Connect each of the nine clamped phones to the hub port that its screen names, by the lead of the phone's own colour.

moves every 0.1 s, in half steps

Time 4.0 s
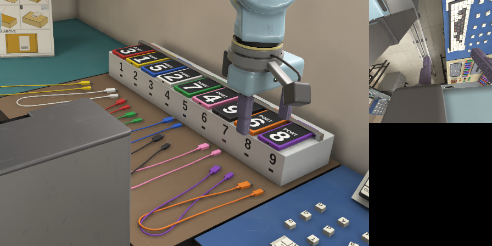C528 R522584400500600501578499562072e448520367

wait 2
R500500502 B500500499
R500500504500498500500 B500500497
R501500506 B501500495
R499500506500498500500 B501500494
R499500508500498500500 B501500493
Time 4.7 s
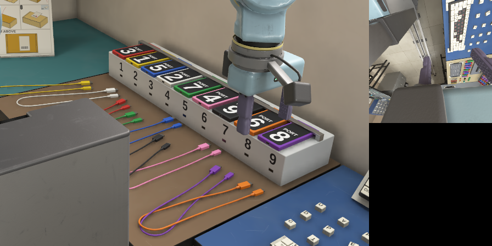C528 R521584401500600501578499562072e448520367

R499500508500496500500 B501500492
R499500510500496500500 B501500491
R499500514500496500500 B501500489
R499500514500494500500 B501500488
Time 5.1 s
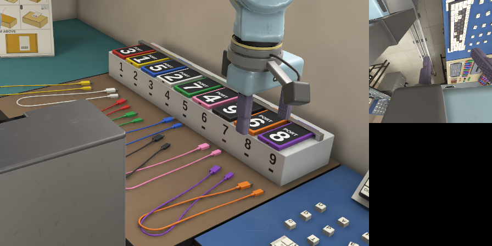C528 R521584401500600501578499562072e447520367

R499500514500494500500 B502500487
R499500516500494500500 B502500486
R500500520500494500500 B502500484
R498500520500494500500 B502500483
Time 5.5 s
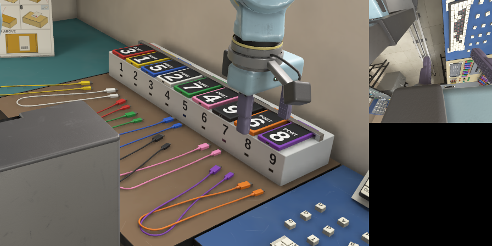C528 R522584401500600501578499562072e447520368

R498500520500492500500 B502500482
R498500522500492500500 B502501481
R500500522500492500500 B502501480
R498500524500492500500 B503500480
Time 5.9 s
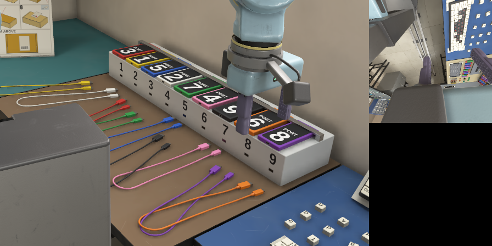C528 R521584400500600501578499562072e447520368

R500500526500492500500 B503500479
R498500526500492500500 B503500478
R498500524500490500500 B502500478
R498502526500490500500 B502501477
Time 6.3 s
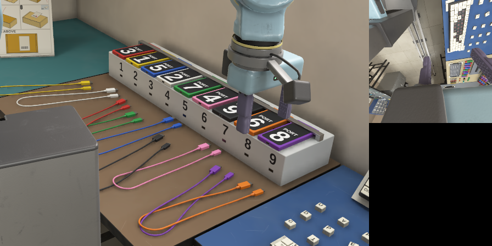C528 R522584401500600501578499563072e447520369

R498500526500490500500 B503501477
R498500528500490500500 B503501476
R501500530500490500500 B503501476
R498500528500490500500 B503500475
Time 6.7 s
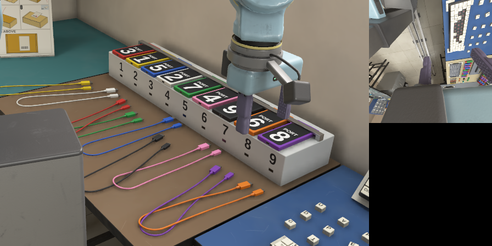C528 R521584401500600501578499563072e447521369

R499500530500490500500 B503501476
R499500530500490500500 B503501475
R496498526502490500500 B503501475
R501500532500490500500 B503501475
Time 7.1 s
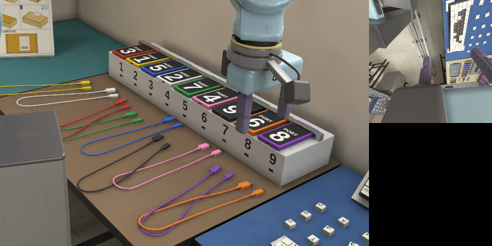C528 R522584401500600501578499563072e446521370

R498500528500490500500e507498513 B503501476
R501502530500490500500 B503501476
R498500528500492500500 B503501476
R500500528500490500500 B502501476
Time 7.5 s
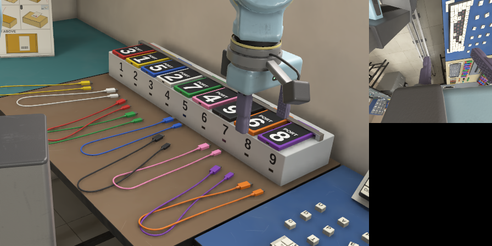C528 R521584402500600501578499563072e446521371

R500500528500490500500 B502501476
R500500526500492500500 B503501477
R498500528500492500500 B503502478
R498500526500492500500 B502502479
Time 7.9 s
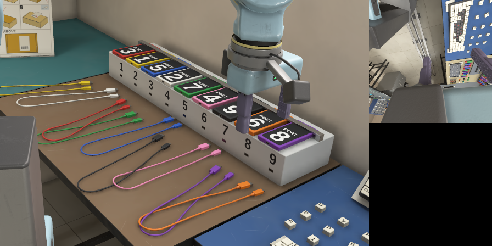C528 R522584402500600501578499563072e446521372

R500500524500492500500 B502501479
R502500524500492500500 B502501480
R500500524500492500500 B502501481
R498500522500492500500 B501501482
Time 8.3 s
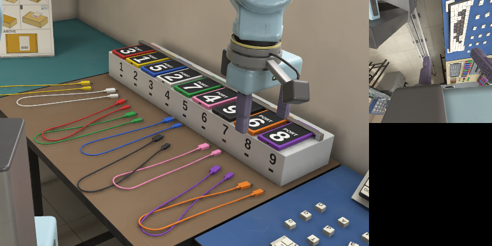C528 R521584402500600501578499563072e446521372

R500500522500492500500 B500500483
R498498520502494500500 B500500485
R500500522500494500500 B500500485
R496500518500494500500 B500500486
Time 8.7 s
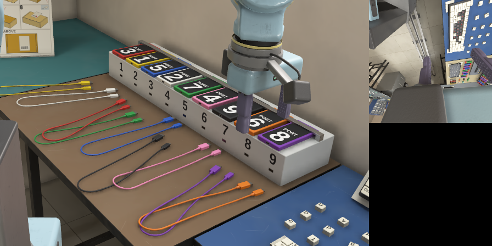C528 R521584401500600501578499563072e446521372

R500500520500494500500 B500500487
R499500516500496500500 B500500489
R499500514500496500500 B500500490
R497500510 B500500491
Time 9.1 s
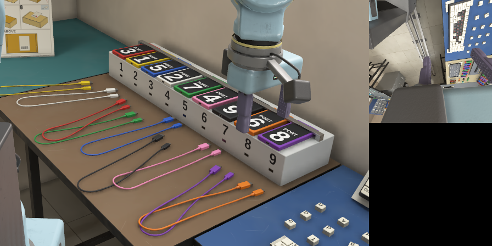C528 R522584402500600501578499563072e446521372

R499500510500498500500 B500500492
R499500510500498500500 B500500494
R501500508500498500500 B500500495
R498500504500498500500 B500500496
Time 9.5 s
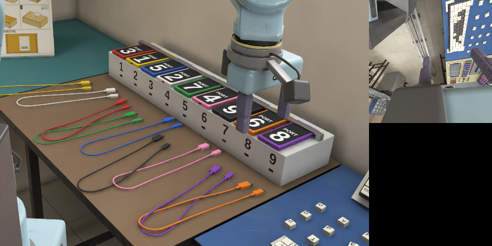C528 R521584402500600501578499563072e446521372

hold
hold
hold
R500502500
R500512500e500512500
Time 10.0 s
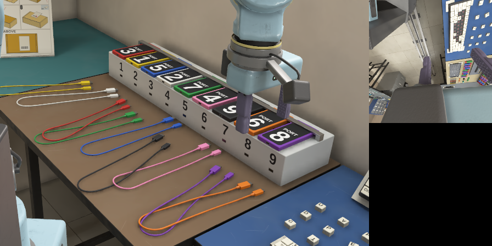C528 R521584401500600501578499563072e446521372

R500528500e500528500
R500542500e500540500
R500548500e502544498
R500550500e502544498
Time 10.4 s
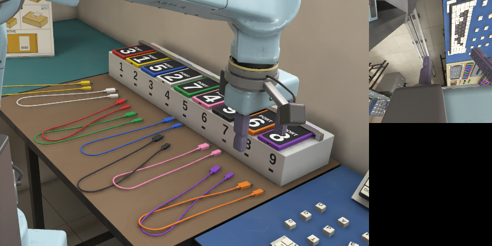C528 R521593401500600501578499563072e446528371

R500542500e500540500
R500528500e496538502
Re496522502
R500502500
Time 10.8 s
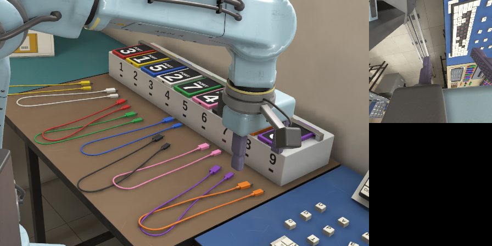C528 R521599401500600501578499563072e446536372

hold
R500502500
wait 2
R500498502
R500496504500500498500
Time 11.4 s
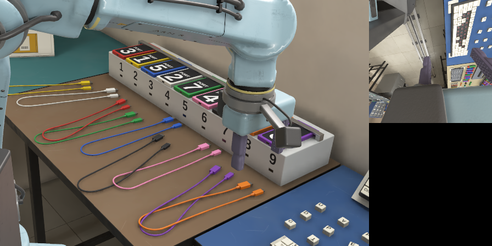C528 R521599401500600501578499563072e446536372

R503490510498500496500
R503486516497500494500
R504482522495500492500
R502476526495500490500
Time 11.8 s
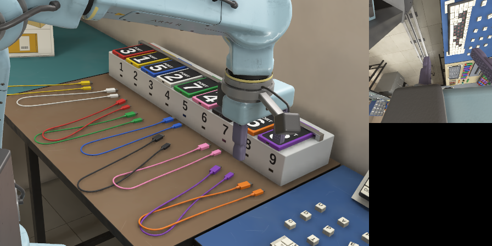C528 R522596405504600499578497563072e445534375

R503472532495498490500
R503468538495498488500
R504466544493498487500
R500464550493498485500
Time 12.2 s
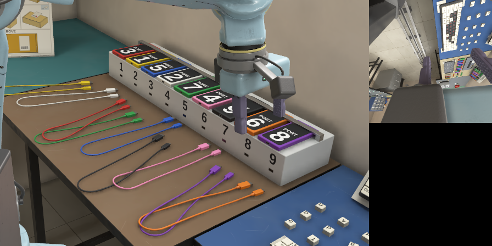C528 R523590412512599495577494564072e442531382

R499462558493496485500
R498460564490496483500
R496460573490496481500e473484565
R493462579492494481500e472486567
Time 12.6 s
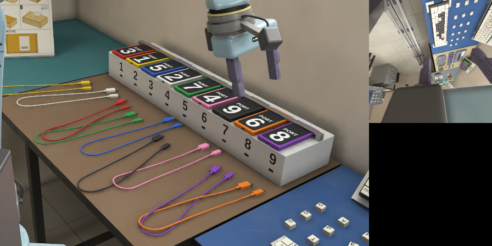C528 R522580427526596489574488567072e437528394

R489464587492494481500e472490569
R486468596492494481500e472492571
R481472602490492481500e470496575
R477478608490490479500e469500577
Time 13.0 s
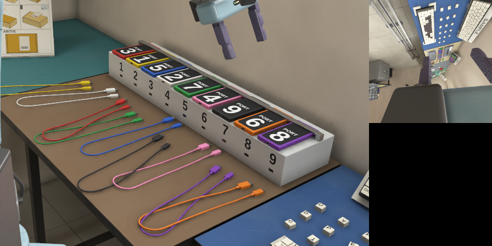C528 R519573447541590484568482571072e431526410

R472484615492490479500e469502579
R468492619492490481500e469506581
R463500624492488483500
R461510624492486483500
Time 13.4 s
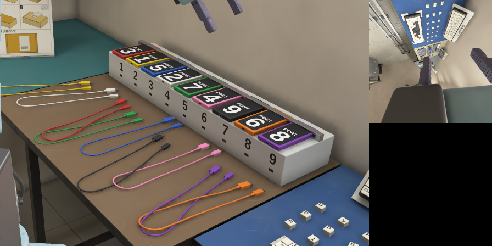C528 R512570473555582483559477578072e424528427

R455518628492484483500
R453528627490484483500
R449538629491484485500e471530583
R447546627493482487500
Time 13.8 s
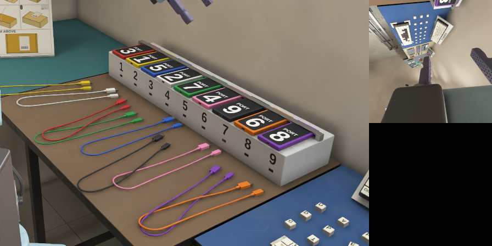C528 R502576501567573485546476585072e417533447

R447552625491480487500
R446556623489476485500e473544579
R447558625489474485500e480548574
R447558627489470485500e484552574
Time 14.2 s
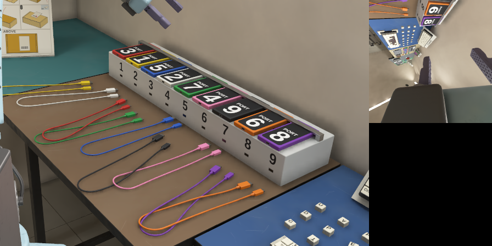C528 R491586525575565490531478593072e411543464

R447560629486466483500e486556571
R447560625486464483500e490556567
R446564621487464485500e494560565
R444568615487466487500e497562560
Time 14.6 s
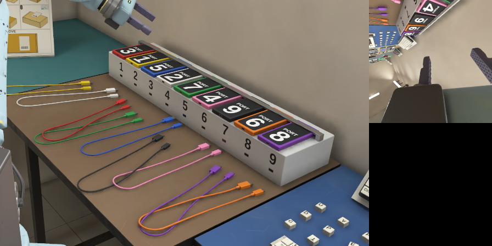C528 R478600556584554506502487599072e409556479

R443574609489466489500e501564558
R444576597491468493500e500560552
R447576587492470495500e502560546
R449574579492472495500e504560544
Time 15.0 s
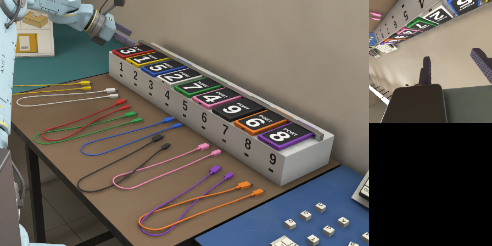C528 R465617579584550522478495597072e409570491

R452574570494474497500e507558538
R455572564496476498500e509556533
R460568554496480500500e509552529
R464562545498482502500e508546525
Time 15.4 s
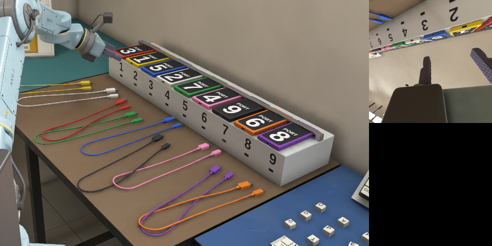C528 R455633593580550533461500592072e411583499

R465558539498484502500e506544522
R471554535498486502500e508544519
R475550530498488502500e507540515
R480542524500490502500e509532511
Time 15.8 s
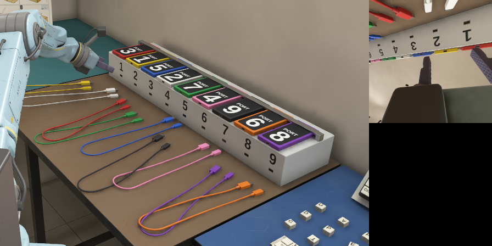C528 R449645601575552541452501588072e412592503

R482536520500490502500
R487530515
R489524511500496502500
R491518509500496502500
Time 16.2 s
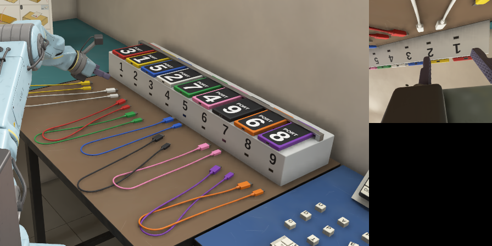C528 R445652604573552545448500585072e413598505

R495512506500496502500
hold
hold
hold
hold
